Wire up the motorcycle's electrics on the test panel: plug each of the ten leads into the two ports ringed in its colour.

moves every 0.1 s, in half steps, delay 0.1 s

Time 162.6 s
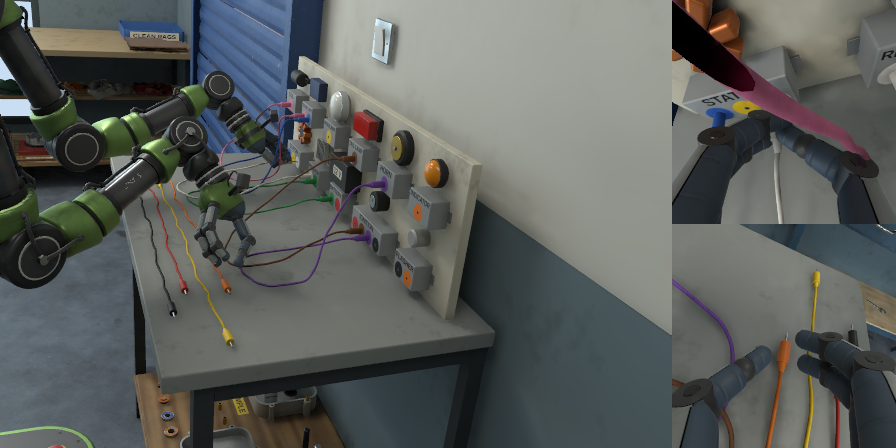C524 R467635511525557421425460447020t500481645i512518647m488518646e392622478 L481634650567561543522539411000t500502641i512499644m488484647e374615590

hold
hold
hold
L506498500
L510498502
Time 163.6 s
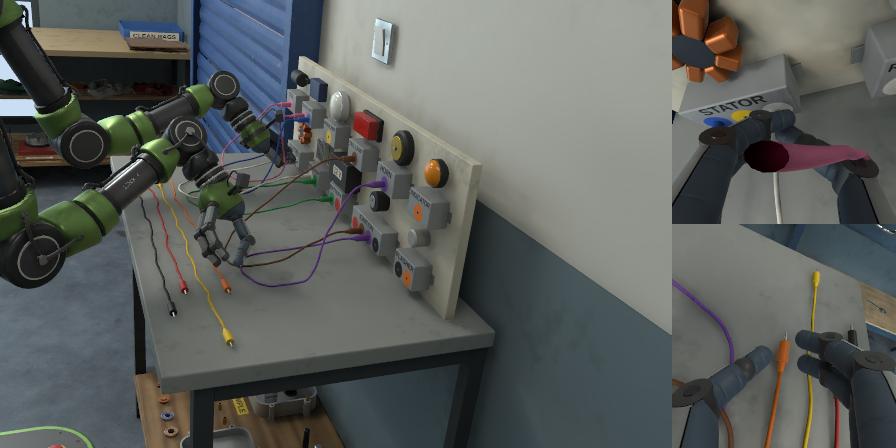C524 R466635511525557422425460447020t500481645i512518647m488518646e392622478 L483634651566561543522539411000t500502641i512501644m488485647e376614591

L520498508t500475481i500520486m500532483
Lt500475482
hold
Li500518488
hold
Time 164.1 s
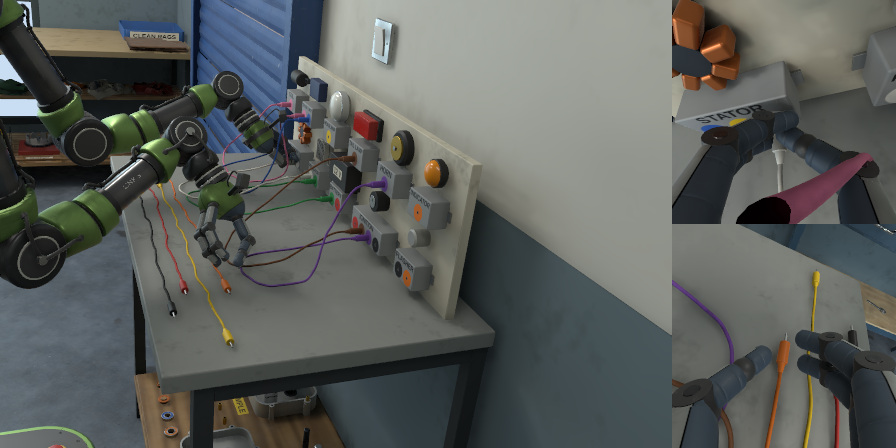C524 R467635511525557422425460447020t500481645i512518647m488518646e393622478 L485634651566562543522539411000t500502641i512503642m488486646e378613592

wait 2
L502496501t500478485i500515490m500528487
L499496497t500492495i500501498m500516494
L497496497t500510503i500485503m500501500
L497498497t500516505i500480504m500496501
L489500496501506496500t500516505m500495501
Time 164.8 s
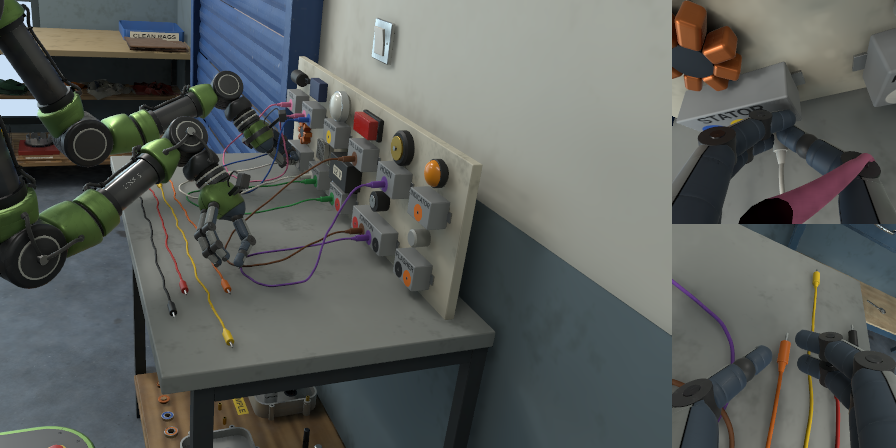C524 R467635512525557421425460447020t500481645i512518647m488518646e393622478 L485634651566561543522539411000t500505641i512497643m488486646e377613592

L479500494502512494500i500486503m500495500
L472500495503518493500i500488503
L468500494503520493500t500501500i500495501m500499500
L475500492503514493500i500499500m500501500
Li500502500
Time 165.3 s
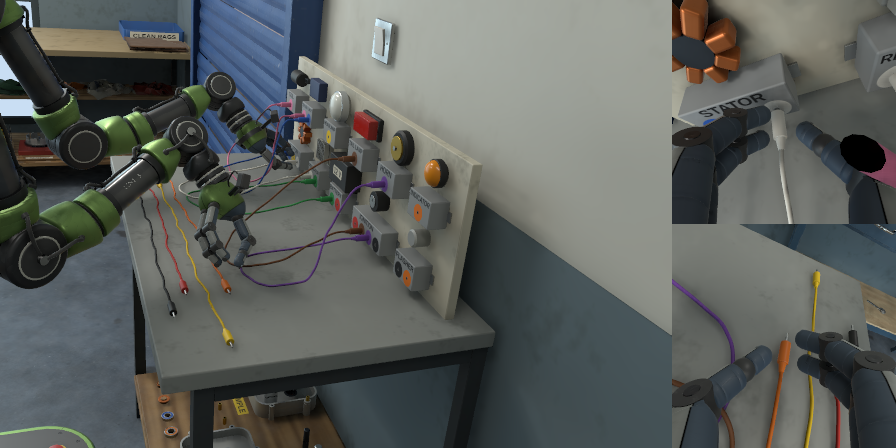C524 R467635511525557421425460448020t500481645i512518647m488518646e393622478 L481634651572558538516540410021t500519646i512480647m488481646e374615591

hold
L497498497500502500500
hold
hold
hold
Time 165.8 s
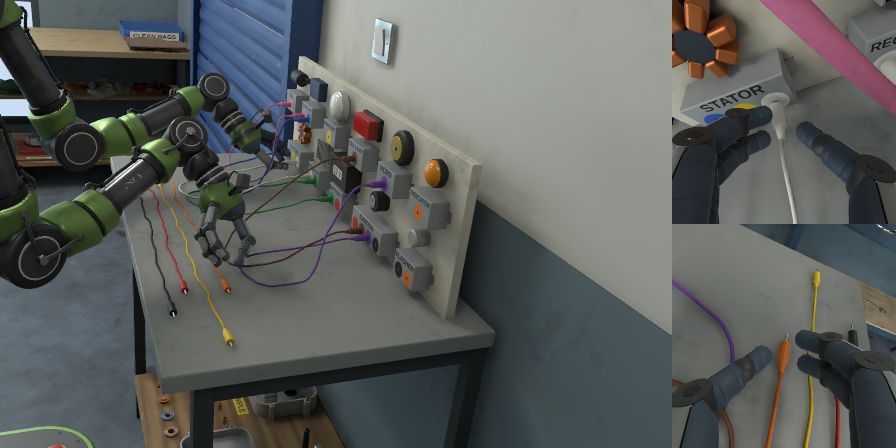C524 R467635511525557421425460448020t500481645i512518647m488518646e392622478 L480634650574557536514540409020t500519646i512482647m488482646e372615591

Lt500495500i500506500m500505500
hold
Lt500495500i500506500m500505500
Lt500495500i500506500m500505500
Lt500495500i500506500m500505500
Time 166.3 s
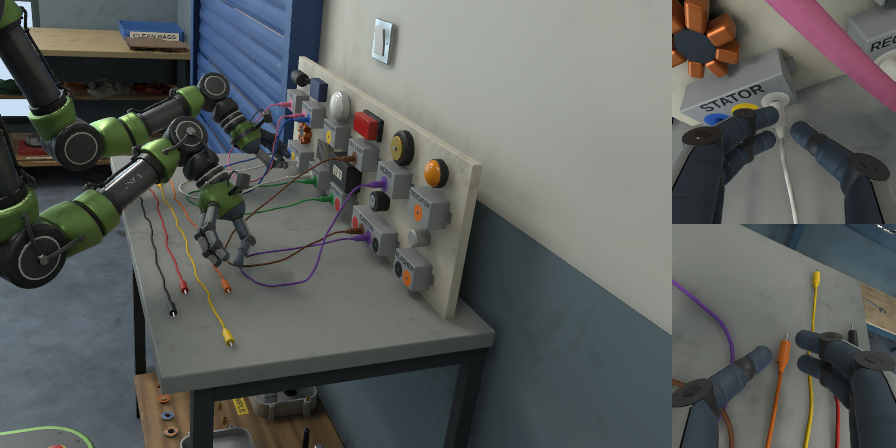C524 R467635511525557421425460447020t500481645i512518647m488518646e392622478 L480634650574557536513540409009t500514646i512488647m488487646e372615591

Lt500495500i500506500m500505500
Lt500494500i500506499m500505500
Lt500496498i500504498m500503499
Lt500484492i500513494m500513494
L501498498t500476485i500519490m500521489
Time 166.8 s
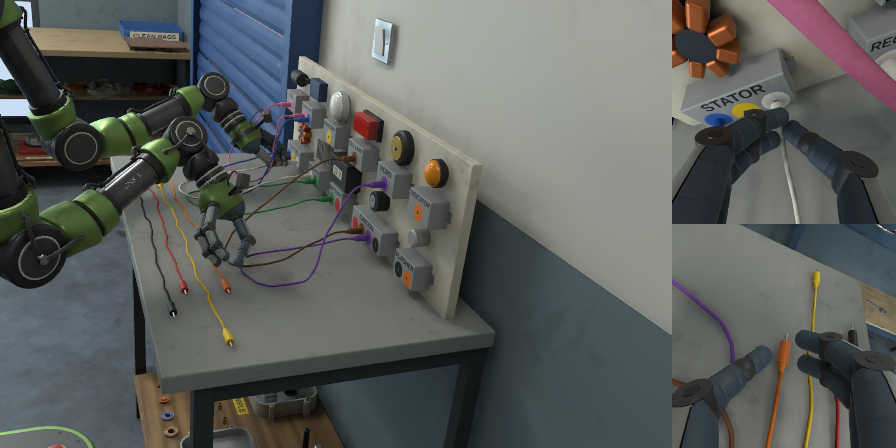C524 R467635511525557421425460447020t500481645i512518647m488518646e392622478 L480634650574557536513540409000t500507645i512496646m488491647e372615591

Lt500475484i500520489m500523488
L503498499i500519489m500523488
L504498500t500480487i500516491m500521489
L508496501t500485491i500511494m500517492
L510496502t500482490i500513493m500519491
L514496503t500479487i500516491m500522489
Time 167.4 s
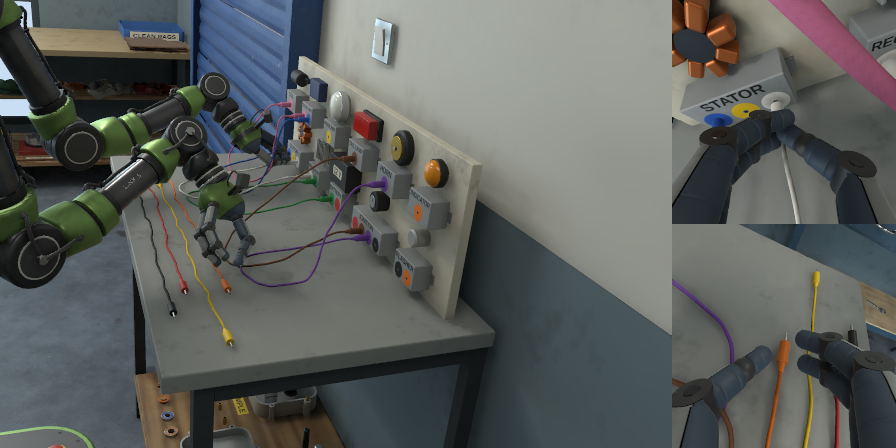C524 R466635511525557422425460447020t500481645i512518647m488518646e392622478 L480634650574557536513540409000t500503643i512500645m488492646e373615591

L517496505t500476484i500519489m500525487
L519494506t500473481i500522487m500527485
L523494507t500470477i500523484m500530482
L527494509i500523485
hold
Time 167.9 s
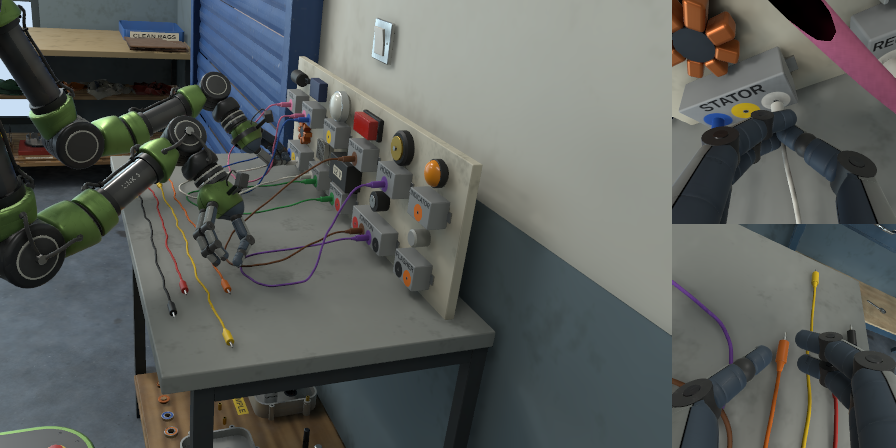C524 R466635511525557422425460447020t500481645i512518647m488518646e393621478 L480635650573558536513539409000t500502643i512502644m488492646e373615592

L519494506t500471478i500520486
hold
hold
L506496500
L495498496
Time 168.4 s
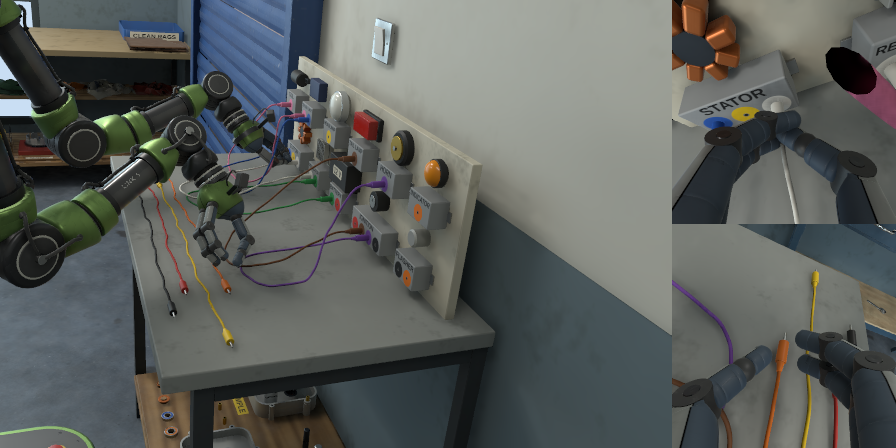C524 R466635511525557422425460447020t500481645i512518647m488518646e393621478 L481634651573558536513539409000t500502642i512505642m488492646e374614592

L491498494
L492498493
L498496495
L503496497i500518487
hold
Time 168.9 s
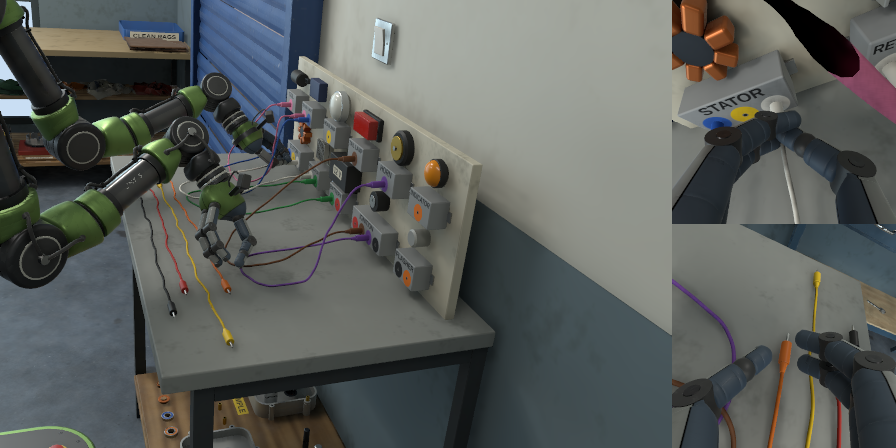C524 R467635511524557421425460448020t500481645i512518647m488518646e393622478 L481635650574557536513540409000t500502642i512505642m488492646e373615591

hold
L503496499
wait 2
Lt500475482i500515490m500527485
Lt500490493i500501498m500513493
Lt500509501i500484503m500496499
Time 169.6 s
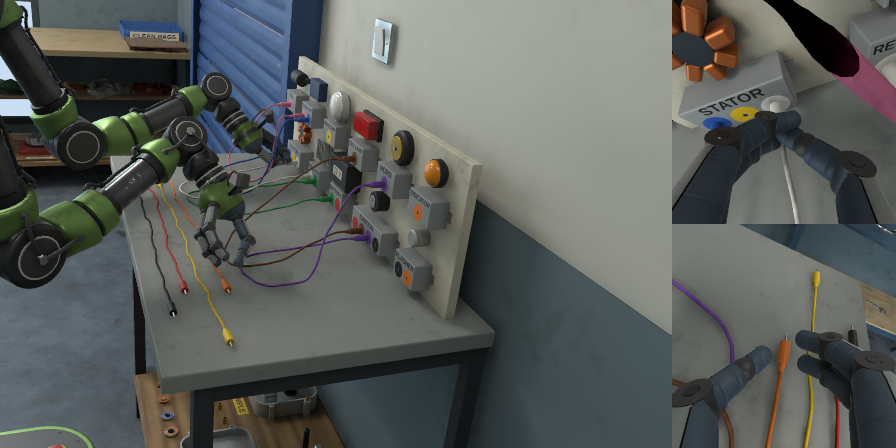C524 R467635511525557421425460447020t500481645i512518647m488518646e392622478 L481635650574557536513540409000t500502642i512504643m488492646e373615592

Lt500517503i500479504m500490500
L499498497t500519504m500489501
Lt500513503m500491501
Lt500504501i500495501m500497501
hold
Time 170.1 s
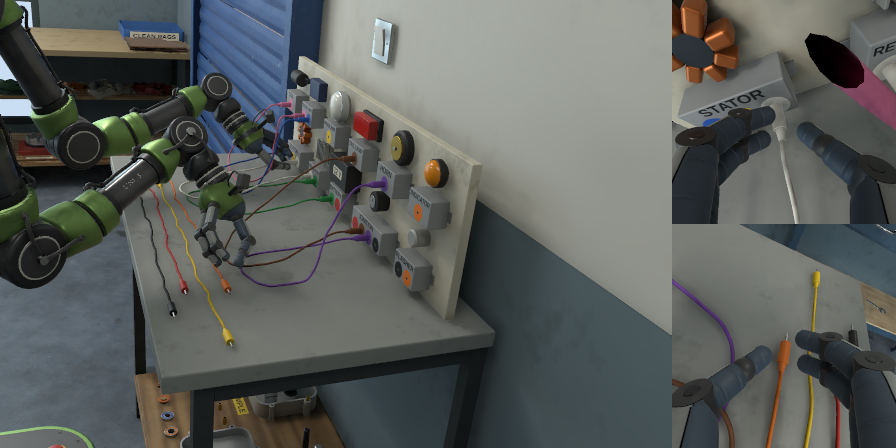C524 R467635511525557421425460448020t500481645i512518647m488518646e392622478 L481634650574557536513540409021t500520645i512483647m488481646e373615591

L493490495t500499500m500501500
L482480491
L463454485
L442420479
L425386472500494500500
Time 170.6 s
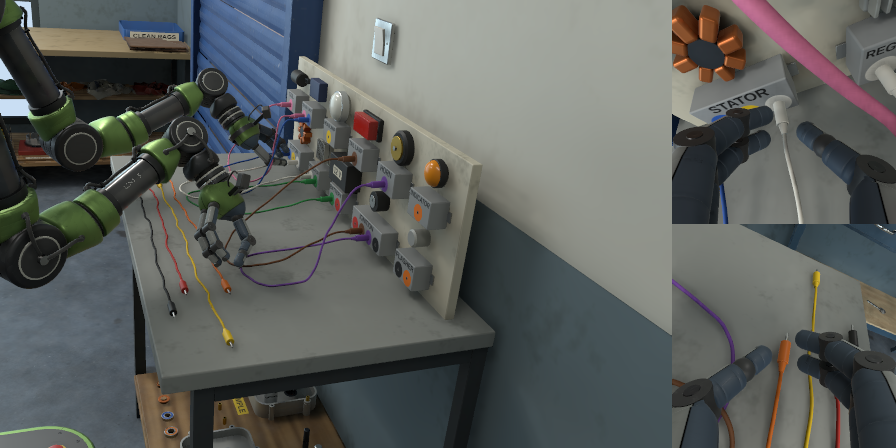C524 R467635511525557421425460448020t500481645i512518647m488518646e392622478 L476629649574557536513540409020t500519645i512483647m488482647e371616590

L415360470500484500500
L410362471500466500500
L408382476500448500500
L408416483500434500500
L409450490500426500500
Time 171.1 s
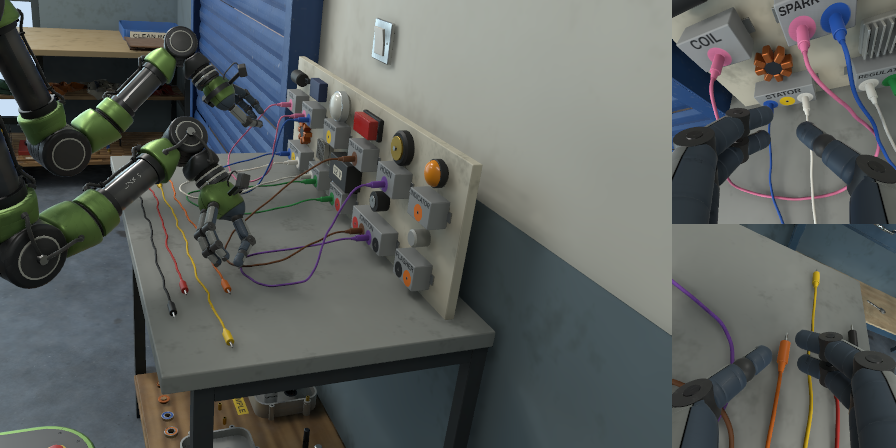C524 R467635511525557421425460448020t500481645i512518647m488518646e393622478 L459605645563557553535540415020t500519645i512483647m488482647e366619586

L411480497500422500500
L416504501500420500500
L421520505500420500500
L424530506501420498500
L427534510503420499500
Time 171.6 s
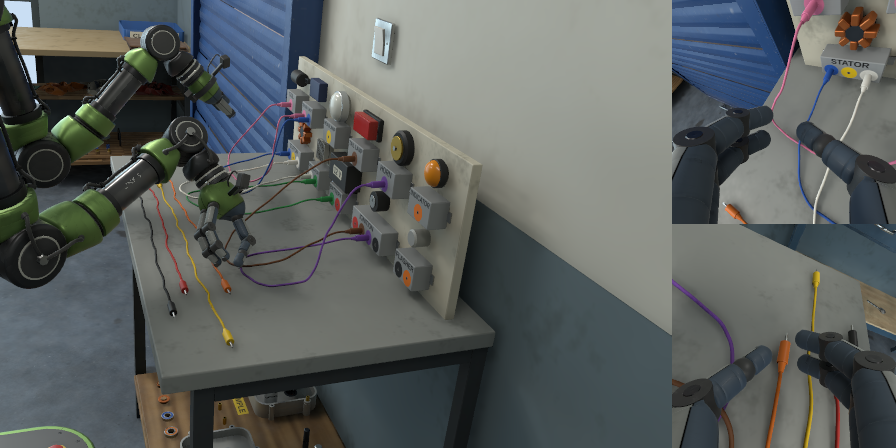C524 R467635511525557421425460448020t500481645i512518647m488518646e393622478 L441605646526558577574540445020t500519645i512482647m488482647e359622576

L427538510503420499500
L424542513502422501500
L419548513500422500500
L414558515500424500500
L405572516500428500500
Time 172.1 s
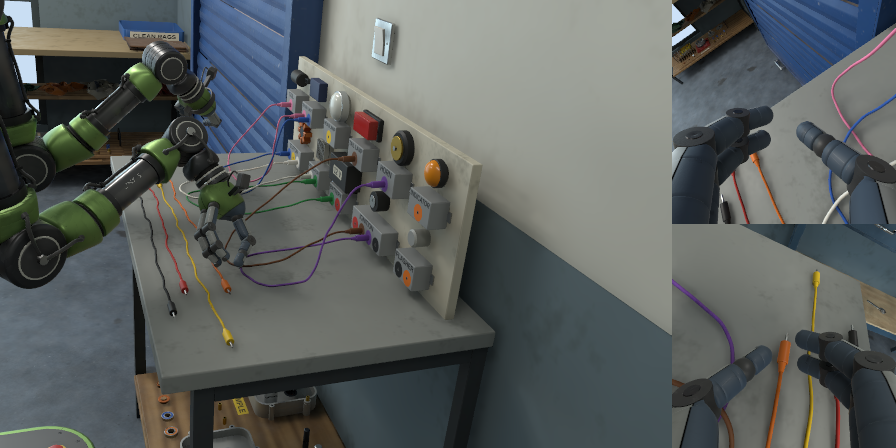C524 R467635511525557422425460447020t500481645i512518647m488518646e393622478 L427613649487557581591540487020t500519645i512482647m488482647e356623572

L407586517502442501500
L418594512502462501500
L438586510
L457568504
L476544501
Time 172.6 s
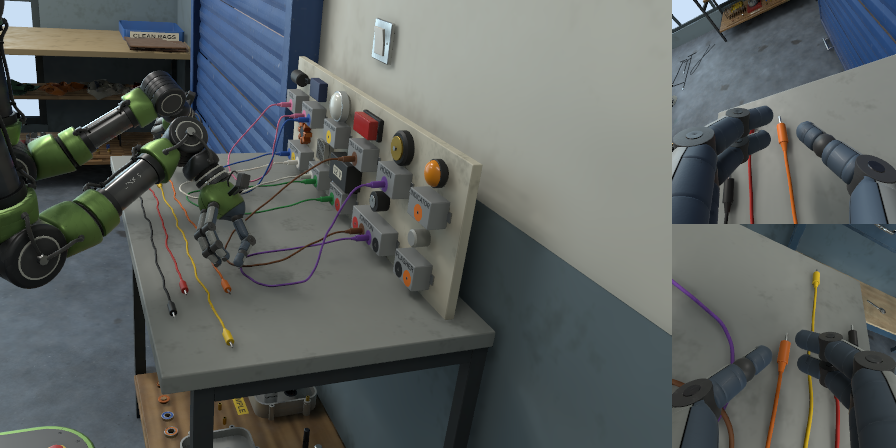C524 R467635511525557422425460447020t500481645i512518647m488518646e393622478 L410630652462557573590540516020t500519645i512482647m488482647e348623568

L487524499
hold
hold
hold
hold
R499506487 L491506507
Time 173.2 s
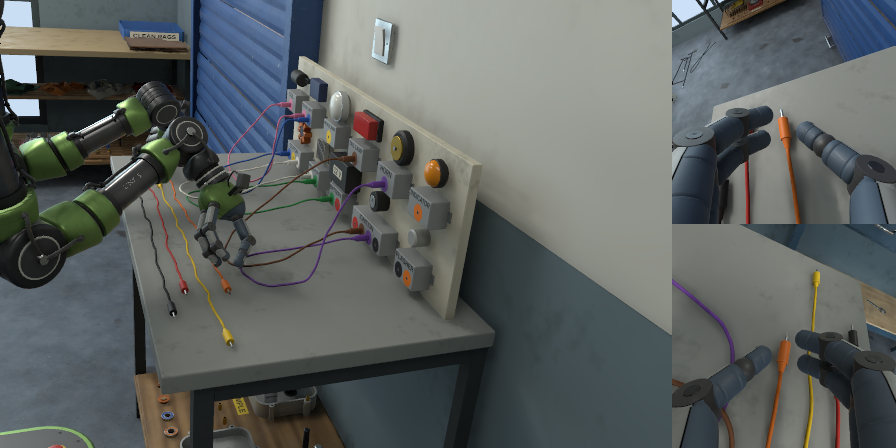C524 R467635511525557421425460447020t500481645i512518647m488518646e393622478 L408635652462557573590540516020t500519645i512482647m488482647e344624566

R498514478 L484514513
R500526474 L483528517500498500500
R498534478 L484536513
R500534485 L491536507
R499528493 L495528502
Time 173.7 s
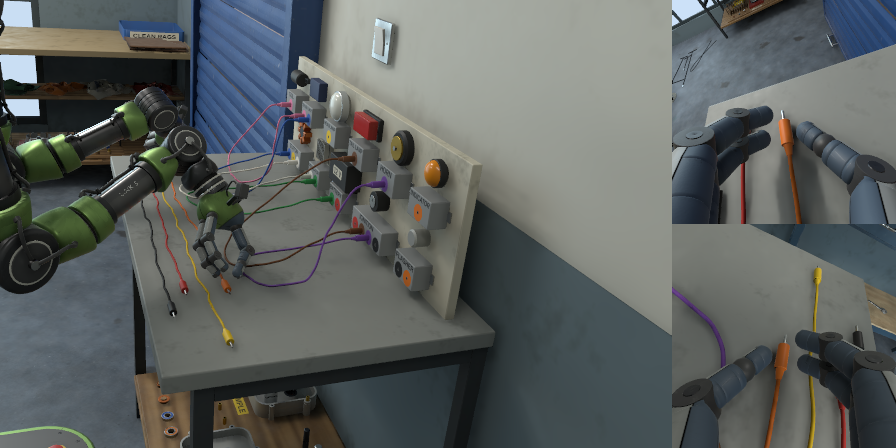C524 R467639508525557421425460447020t500481645i512518647m488518646e391622475 L406639655461557573590540517020t500519645i512482647m488482647e343624565

hold
hold
hold
hold
R496506499499500502500t500504500i500495500m500496500 L497508497497500503500t500496500i500505500m500505500
R496510499498500506500 L495512496496500505500
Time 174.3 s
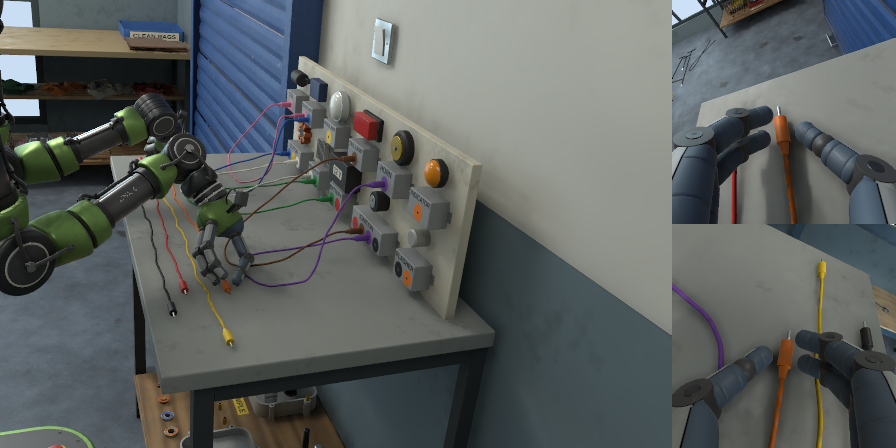C524 R467642507525557422425460447017t500483645i512517647m488518646e390622474 L406642655461557573590540517017t500517645i512483647m488483647e342624565

R494512498496500509500t500504501i500495500m500496500 L495514496494500509500t500496501i500505500m500505500
R495514496496502511500t500503501i500495500m500495500 L493516495494500510500t500497501i500506500m500505500
R495516496495502513500t500502501i500495500 L494516498493500512500t500498501i500505500m500505500
R495516496494500515500i500495500m500495500 L494518498492500514500t500503502i500506500m500501500
R495514496496500516500t500495502i500494500m500500499 L494516498492500514500t500505502i500506500
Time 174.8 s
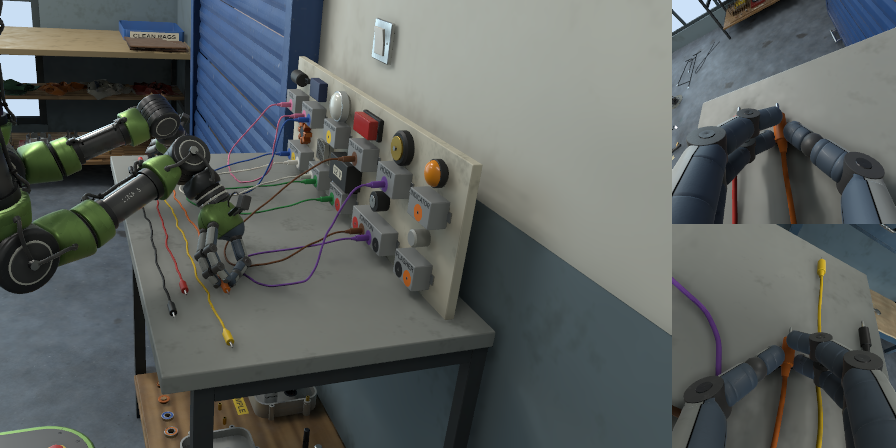C524 R466643508521556420427454449002t500493643i512509647m488514647e392622476 L406643655458556571588546515002t500508644i512491647m488487648e344623566

R495514496496500516500t500496502i500497500m500498499 L494516498492500514500t500497499i500505498m500508497
Rt500509496i500490495m500487495 Lt500483491i500515491m500520491
R495512496t500521488i500481489m500475489 Lt500473482i500523485m500530484
Rt500528479i500474483m500467482 Lt500473481i500523485m500534481
R495508496t500526480i500477485 Lt500475482i500520487
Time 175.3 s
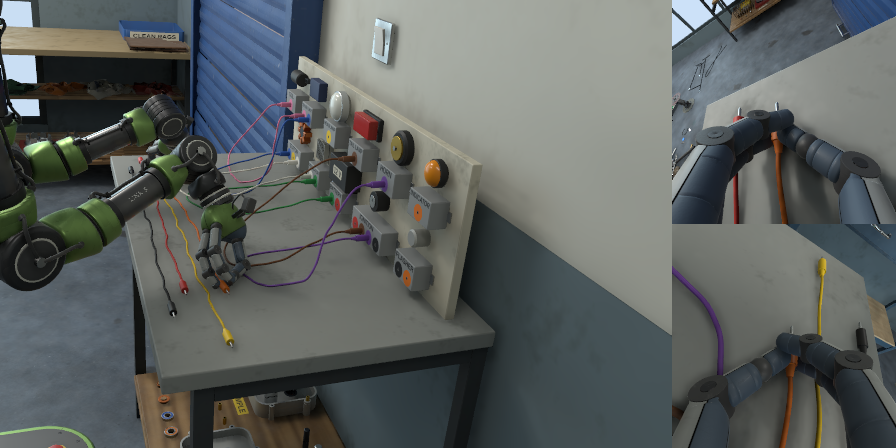C524 R466644508518556419430449450000t500498640i512500643m488515647e393622477 L405643655455555570585551514000t500502641i512500643m488486647e346624567

Rt500524482i500480487 L493510497497498501500m500533482
Rt500524483
Li500518488
hold
R495502496 L496502494
R496492494 L500486489
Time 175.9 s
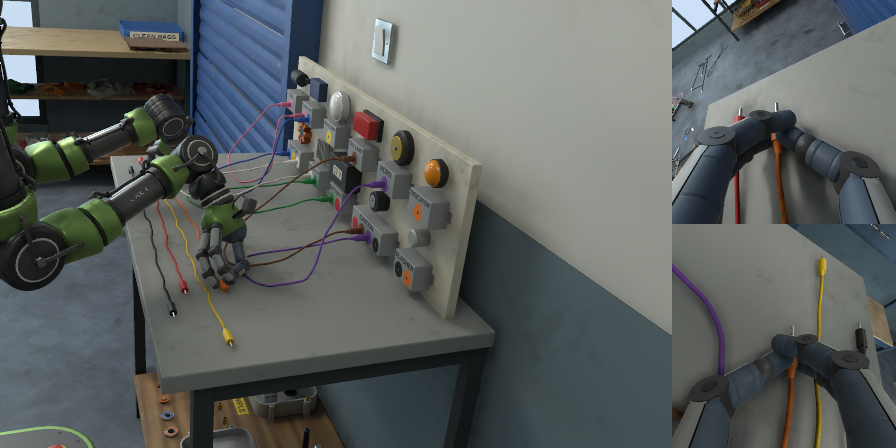C524 R466644508517556419431449450000t500499640i512499643m488515647e393622477 L405644655454555570584552514000t500502640i512501643m488486647e346624567

R500472489 L511452478
R506446485 L524406467
R513422479t500520487i500485491m500470486 L535364456501502498500t500480487i500515491m500529485
R521408470t500515491i500489494m500475489 L541340445501504498500t500484491i500511494m500525488
R528406457498498499500t500510495i500494497m500479492 L551332436499510497500t500489494i500507496m500521491
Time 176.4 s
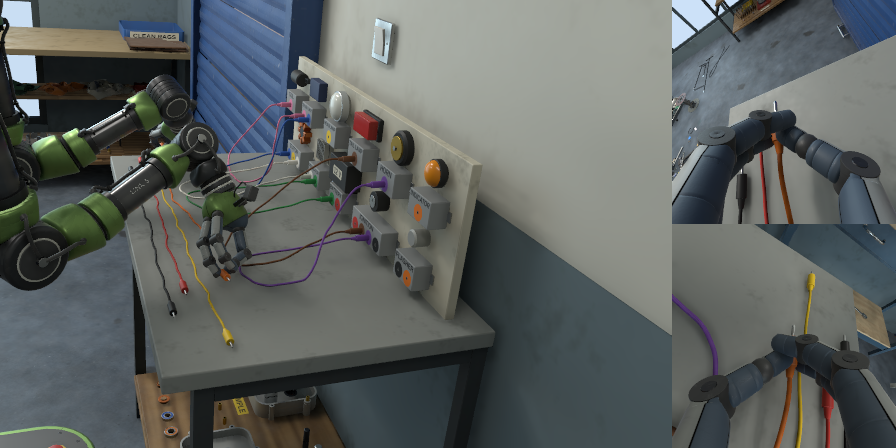C524 R468633505517556419431448450000t500498641i512499643m488515647e394621478 L410626649455556570585552513000t500502641i512500643m488486647e352623570

R533414444498494499500t500508496i500496497m500483493 L565336425497516497500t500486491i500510494m500524489
R533430438501486498500i500495497 L583358410498524495500t500482489i500513492m500526488
R531448439503474499500 L602388395497534492500t500478486i500516490m500528486
R524464445503464497500t500509496m500483493 L618422383497542490500t500476483i500518488m500531483
R519476452503458497500 L626452378496548490500t500475482i500519488m500532483
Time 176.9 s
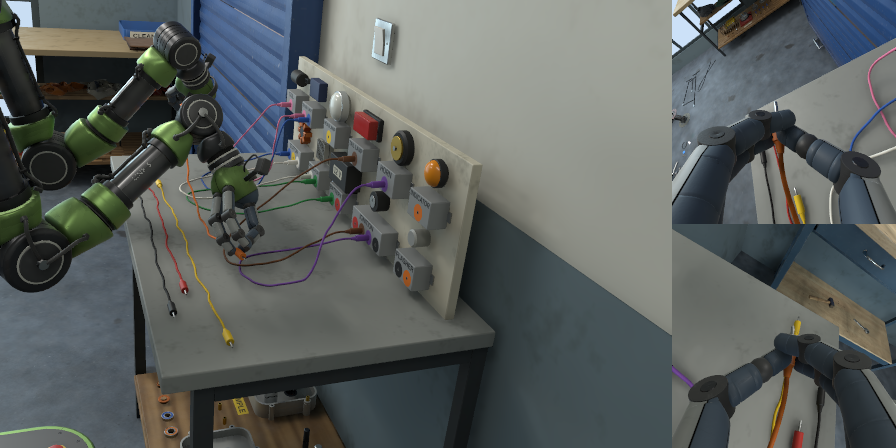C524 R475620494527557422437449441000t500497641i512501644m488514647e394622475 L428599631471558576588548497000t500503641i512501643m488486647e370619573

R514484458504454495500 L627474376494552489500m500532482
R515488463504454495500 L627486376494556487500t500475482
R514492465504454495500 L622490372494560487500
R512492464504454495500 L615494369493562484500
R512494466504454495500 L605496366493564484500
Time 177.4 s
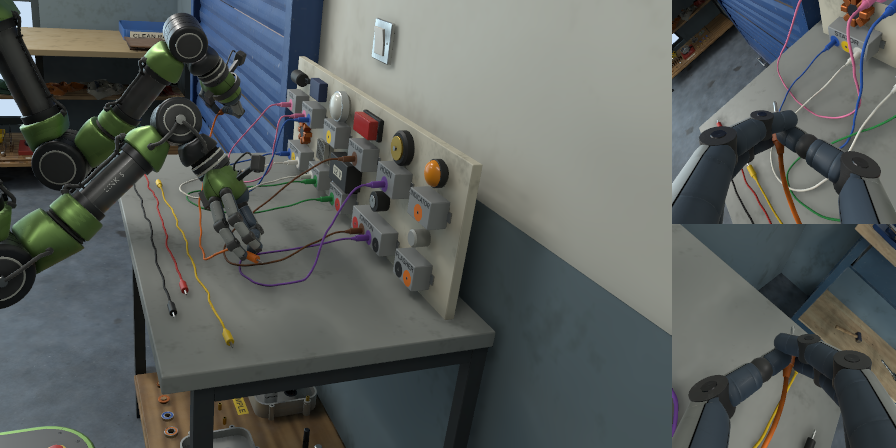C524 R479618486551558436458453423000t500497642i512501644m488514647e384624464 L454595606506562578583541462000t500503641i512502642m488486647e377617567

R512494466504452495500 L597498360493564484500
R511494468504454495500 L589498357493566484500
R512494466506454496500 L587500354493566484500
R512494466506454496500 L583500352493564484500
R512494464506454496500 L584502350493562486500
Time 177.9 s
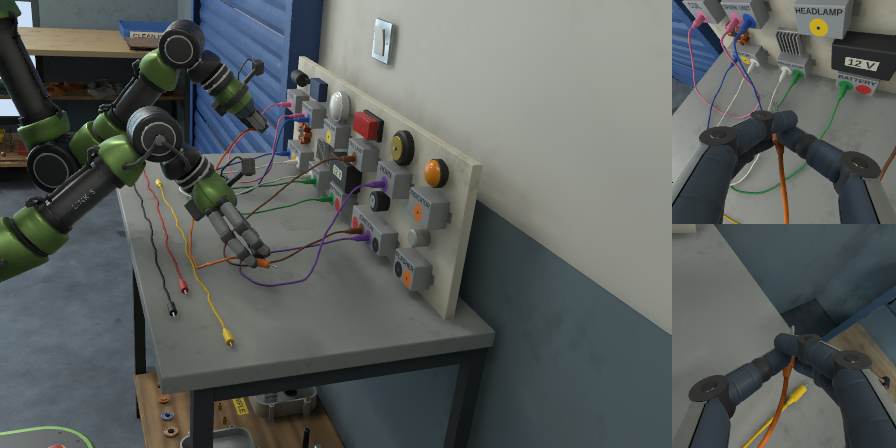C524 R481617481568558456481456412000t500497642i512501644m488514647e375623459 L471595580541562567565532431000t500503641i512502642m488486647e378617562

R515494463503454497500 L585500347493560486500
R516494459504454495500 L588502345493558486500
R520496454504454495500 L591500343494554487500
R526494446504456495500 L592502339494550489500
R530496441503464497500 L596500336494544489500
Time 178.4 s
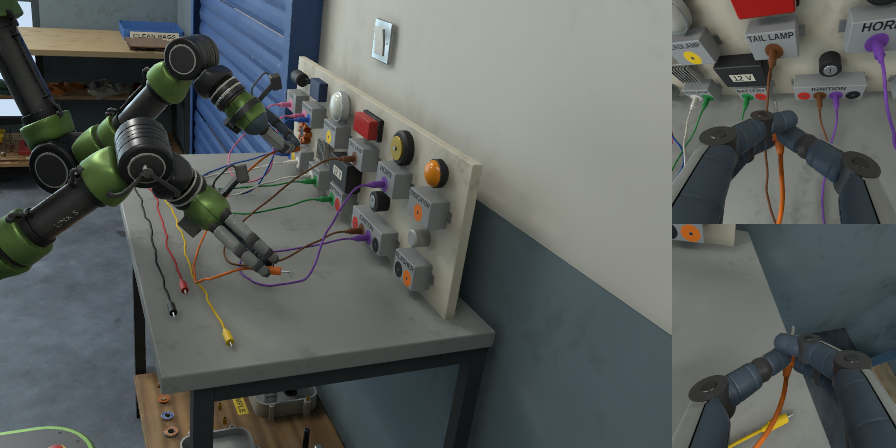C524 R485616473580558482509459409000t500497642i512501644m488514647e369623461 L489595549568560543535524410000t500503641i512502642m488486647e382615557

R530500441503476499500 L597502334495536491500
R524506451 L599506333497528492500
R514512469 L601512334
R506512485 L601538351497510497500
L601576377
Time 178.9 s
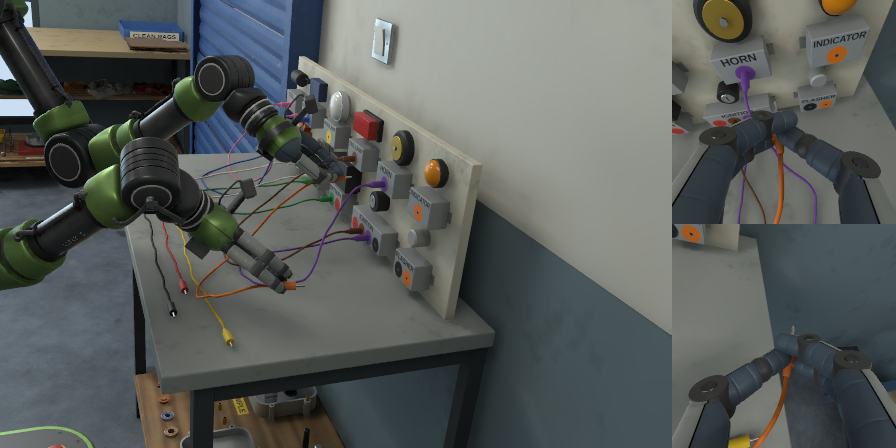C524 R491618463582557494521460411000t500497642i512501644m488514647e376623463 L510596515578557527517521404000t500503641i512502642m488486647e394607546

R498504499 L593618419
L581650464
L566656496
L556644516
L546612520
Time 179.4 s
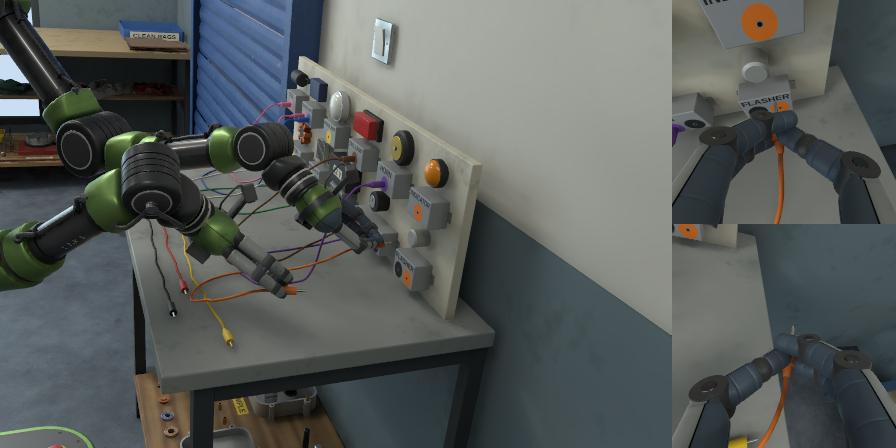C524 R491619463582557494521460411000t500497642i512501644m488514647e375623463 L528623502578557525516521403000t500503641i512502642m488486647e403597539

L537578521
L527544517
L514522512500500500500
Lt500479486i500514491m500529485
Lt500484490i500510494m500524488
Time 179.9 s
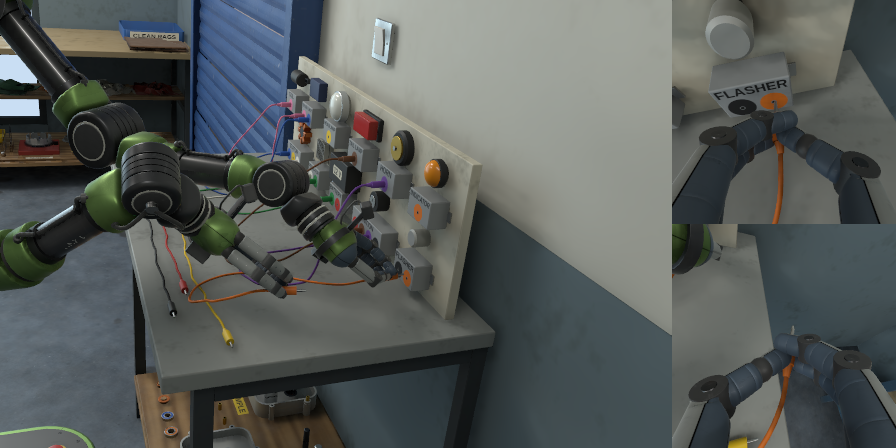C524 R491619463582557493521460411000t500497642i512501644m488514647e375623463 L534633504578557525516520403000t500503641i512502642m488486647e407594540

Lt500489494i500505497m500520491
Lt500492496i500503498m500517493
hold
hold
R497498503 L497498503t500491496m500517493
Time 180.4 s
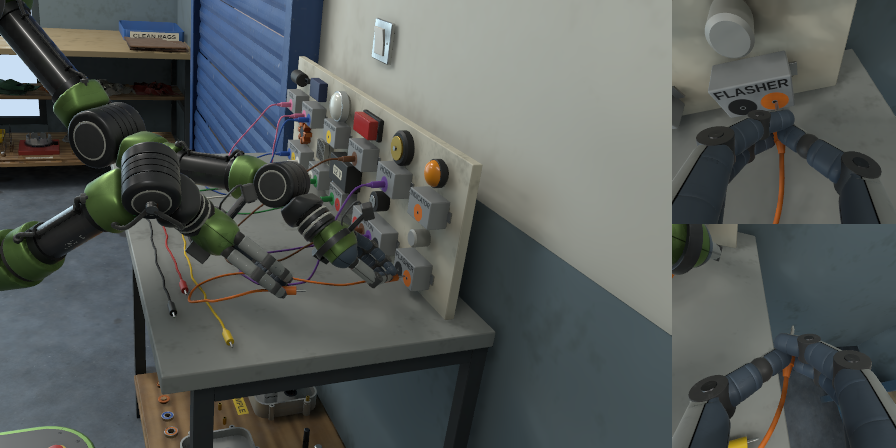C524 R491619463582557493521460411000t500497642i512501644m488514647e375623463 L534633504578557525516521403000t500503641i512499643m488487647e407594540

L496498505
hold
R497498503
hold
hold
hold
